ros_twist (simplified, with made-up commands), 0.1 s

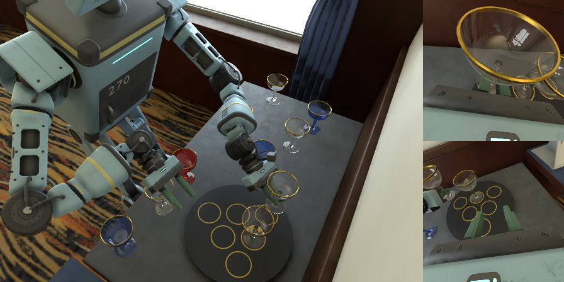R 463 -202 169, 82 -9 -56, -11 -99 0, 44. L 682 -11 98, 82 -19 -54, -22 -98 1, 12. Base. Camera 772 -543 920, -36 57 -74, 84 54 0

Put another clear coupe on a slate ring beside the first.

right_twist: {linear: {x: 0.000, y: 0.000, z: 0.000}, angular: {x: 0.00, y: 0.00, z: 0.00}}
right_gripper: {position: 0.044}
left_twist: {linear: {x: -0.029, y: -0.046, z: -0.070}, angular: {x: 0.00, y: 0.00, z: 0.00}}
left_gripper: {position: 0.008}
cmd_vel: {linear: {x: 0.000, y: 0.000}, angular: {z: 0.00}}
